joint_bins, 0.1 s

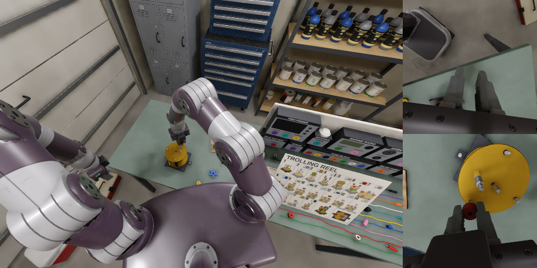R joints -26 44 21 87 0 28 -166, 449 4 162, 1 0 -100, -22 98 0, 23. L joints 32 14 25 123 0 18 -91, 306 342 240, 0 0 -100, 87 50 0, 22. Torso joints 893. Base. Camera 13 -12 895, 53 -12 -84, -22 -98 0

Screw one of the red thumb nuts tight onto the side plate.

128 128 128 128 128 128 128 0 128 128 128 128 128 128 128 59 128 128 128 128
